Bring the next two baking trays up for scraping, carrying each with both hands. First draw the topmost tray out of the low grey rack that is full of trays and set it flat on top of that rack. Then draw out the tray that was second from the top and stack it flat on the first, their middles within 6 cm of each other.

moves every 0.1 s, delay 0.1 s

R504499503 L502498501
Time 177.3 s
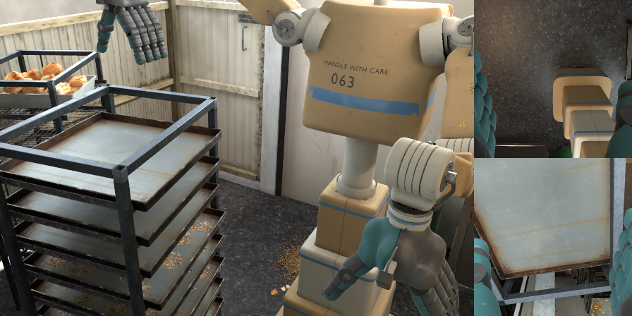C526 R425561544500600500585500447156t500404681i543593684m514593684r486593684l457593684e478502609 L563634379500600500416500554156t500597680i543407683m514407683r486407683l457407683e614595439

R504496503 L502496501
R504489504e503484494 L502489501e496486499
R504481504e502476495 L502481501e496477499
R504475503e503469493 L501474501e496472499
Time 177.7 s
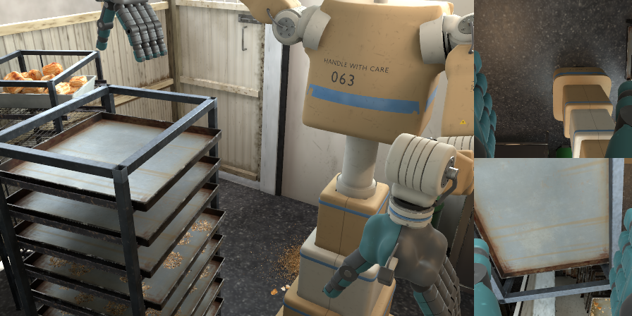C526 R425558544500600500585500447156t500404681i543593684m514593684r486593684l457593684e479500609 L563631379500600500416500554156t500597680i543407683m514407683r486407683l457407683e614593439

R505473503e505467490 L502473501e495472498
R504475503e505469491 L502475501e495473498
R504477503e504470492 L502477500e496474499
R504479503e503472492 L502479501e496475499
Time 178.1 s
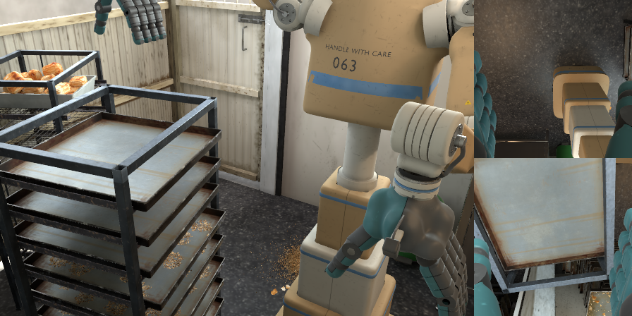C526 R425548544500600499585500447156t500404681i543593684m514593684r486593684l457593684e479490609 L563620379500600500416500554156t500597680i543407683m514407683r486407683l457407683e614583439

R504481503e502474493 L502481501e496476500
R504486504e500478495 L502486501e496479501
R504494504
hold
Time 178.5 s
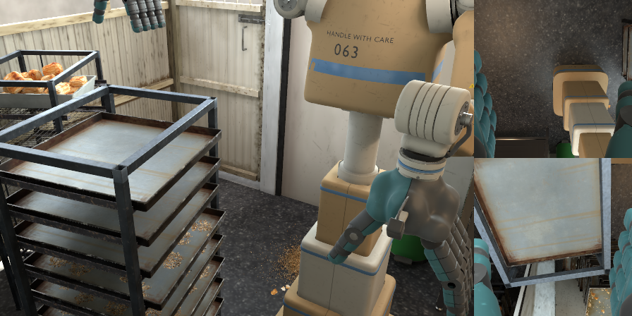C526 R425541544500600500585500447156t500404681i543593684m514593684r486593684l457593684e479482609 L563613379500600500416500554156t500597680i543407683m514407683r486407683l457407683e614574439

hold
hold
hold
R513507493497497499500t500503500i500496500m500496500r500496500l500496500 L497501503501500503500t500496500i500504500m500504500r500504500l500504500
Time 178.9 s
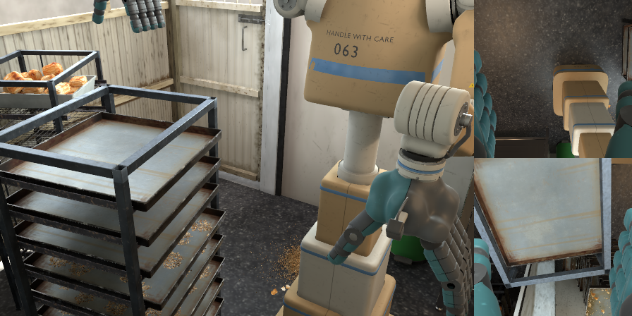C526 R425541544500600500585500447156t500404681i543593684m514593684r486593684l457593684e479481609 L563614379500600500416500554156t500597680i543407683m514407683r486407683l457407683e614574439

R523517482494494497500t500509500i500491500m500491500r500491500l500491500 L491506506502501506500t500490500i500510500m500510500r500510500l500510500
R531526472492491497500t500511500i500489500m500489500r500489500l500489500 L487510508503501509500t500488500i500512500m500512500r500512500l500512500
R536531467489488497500t500510499i500489499m500489499r500489499l500489499 L484511509504501511500t500489500i500511500m500511500r500511500l500511500
R540533465488487497500t500510499i500489500m500489500r500489500l500489500 L484511510505501511500t500490499i500511500m500511500r500511500l500511500
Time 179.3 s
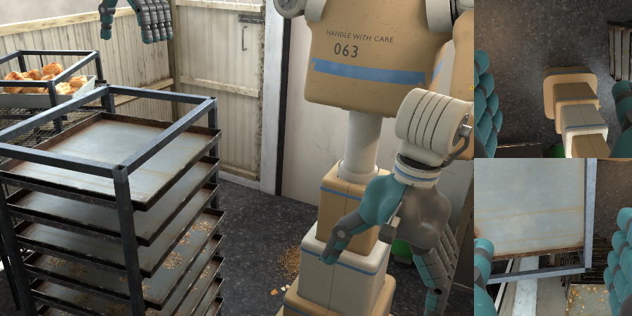C526 R434551533504599491590492457145t500412681i543583684m514583684r486583684l457583684e478483610 L558617381490599504417490554144t500587681i543417684m514417684r486417684l457417684e614576440

R541532465487488498500t500510499i500489500m500489500r500489500l500489500 L484511512505501510500t500490500i500511500m500511500r500511500l500511500
R542533466485488499500t500510499i500488500m500488500r500488500l500488500 L484510514505501510500t500490500i500511500m500511500r500511500l500511500
R543534468483488499500t500511500i500489500m500489500r500489500l500489500 L484510516505501510500t500490500i500511500m500511500r500511500l500511500
R543533470481488498500t500511500i500489500m500489500r500489500l500489500e488526507 L483509517505501510500t500490500i500511500m500511500r500511500l500511500
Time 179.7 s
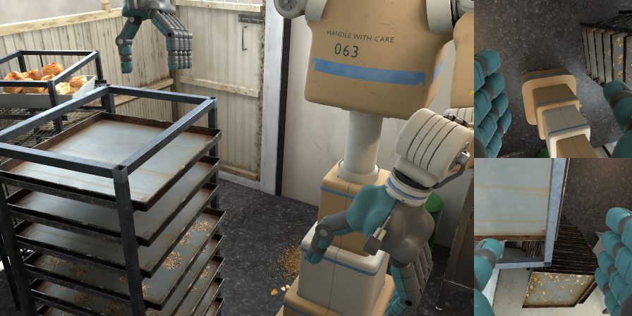C526 R451566516510596473596484477121t500424681i543570684m514570684r486570684l457570684e475488611 L550623387476596512420473554121t500577681i543430684m514430684r486430684l457430684e616579442

R543533472480488498500t500512500i500489500m500489500r500489500l500489500e492517505 L482508519506501510500t500490500i500511500m500511500r500511500l500511500
R541530478480489498500t500511500i500489500m500489500r500489500l500489500e491529508 L485507519506501509500t500490500i500511500m500511500r500511500l500511500
R539526483480490498500t500511500i500489500m500489500r500489500l500489500e489548514 L488506517506501508500t500490500i500511500m500511500r500511500l500511500
R537523487480491498500t500511500i500488500m500488500r500488500l500488500e490558518 L488505517506501507500t500490500i500511500m500511500r500511500l500511500
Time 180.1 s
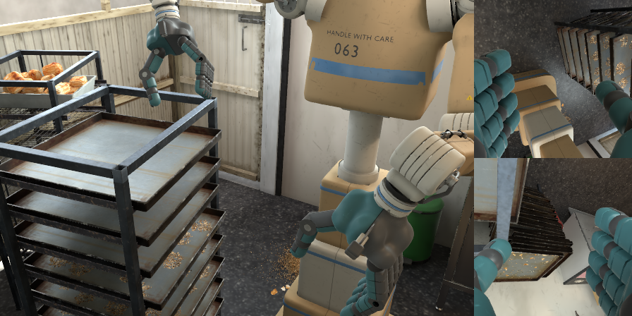C526 R468581502519585450598478499096t500435681i543557684m514557684r486557684l457557684e471498614 L542627395463591521426458552098t500566681i543443684m514443684r486443684l457443684e617583445

R536522493480491498500t500511500i500488500m500488500r500488500l500488500e495553518 L488504519506502507500t500490500i500512500m500512500r500512500l500512500
R535521496480492498500t500511500i500488500m500488500r500488500l500488500e500563522 L489503519505502507500t500490500i500512500m500512500r500512500l500512500
R535520498480493499500t500511500i500488500m500488500r500488500l500488500 L490503519505501507500t500489500i500511500m500511500r500511500l500511500
R535519502479495501500t500512500i500495500m500495500r500495500l500495500 L489504520506501507500t500489500i500506500m500506500r500506500l500506500
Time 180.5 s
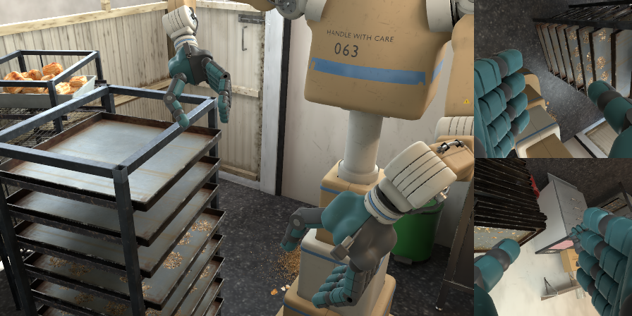C526 R483591497528566430596478518072t500446681i543543684m514543684r486543684l457543684e469520622 L535629403455584529432446550074t500556681i543456684m514456684r486456684l457456684e617586447

R533518506479497502500t500512500i500494500m500494500r500494500l500494500 L489503520506502507500t500489500i500504500m500504500r500504500l500504500
R531517509479499504500t500512500 L489503521506502507500t500498499
R527516512480501506500t500505499i500495499m500495499r500495499l500495499 L489503521506501507500t500495499i500504499m500504499r500504499l500504499
R525515514481503508500t500502500i500498500m500498500r500498500l500498500 L488503521506501508500t500498500i500501500m500501500r500501500l500501500
